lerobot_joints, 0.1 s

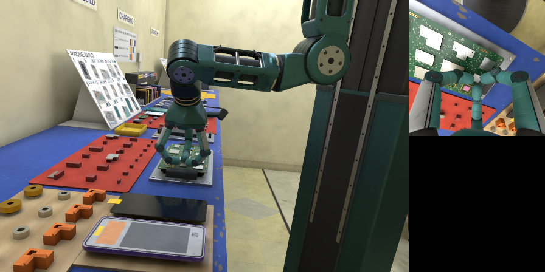R joints 16 -10 103 -40 -99 -82, 275 -127 28, 0 0 -100, 46 89 0, 15, tips 0 -15 136, 14 8 136, -14 8 136. Torso joints 812. Base. Camera 474 457 262, -38 -89 -25, -93 37 9
{"j1.pos": 15.9, "j2.pos": -10.4, "j3.pos": 102.5, "j4.pos": -39.6, "j5.pos": -99.2, "j6.pos": -82.3, "grip.pos": 10, "thumb_x.pos": 0.0, "thumb_y.pos": -15.2, "thumb_z.pos": 136.0, "index_x.pos": 13.8, "index_y.pos": 8.0, "index_z.pos": 136.4, "middle_x.pos": -14.3, "middle_y.pos": 8.3, "middle_z.pos": 136.1, "t1.pos": 812.1, "forward.pos": 0.0, "left.pos": 0.0, "turn_left.pos": 0.0}

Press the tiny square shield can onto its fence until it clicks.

{"j1.pos": 18.0, "j2.pos": -6.8, "j3.pos": 101.3, "j4.pos": -39.9, "j5.pos": -101.0, "j6.pos": -84.0, "grip.pos": 15, "thumb_x.pos": 0.0, "thumb_y.pos": -21.2, "thumb_z.pos": 136.0, "index_x.pos": 17.8, "index_y.pos": 11.0, "index_z.pos": 136.4, "middle_x.pos": -19.3, "middle_y.pos": 11.3, "middle_z.pos": 136.1, "t1.pos": 812.4, "forward.pos": 0.0, "left.pos": 0.0, "turn_left.pos": 0.0}
